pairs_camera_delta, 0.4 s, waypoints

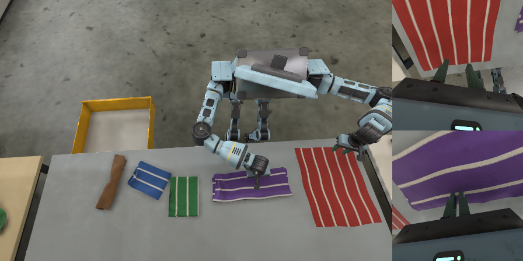R 328 246 1167, 19 43 88, -98 11 16, 8. L 718 101 1088, 1 43 90, -95 -28 14, 41. Base. Camera 2000, -5 -45 -89

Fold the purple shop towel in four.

R: position x=+70 y=+1 z=-29 rotation rx=-0.2 ry=-4.7 rz=+2.4 grip=+33 | L: position x=+1 y=+0 z=+0 rotation rx=+0.0 ry=-0.1 rz=+0.0 | base forward=+0 left=+0 turn_left=+0.0
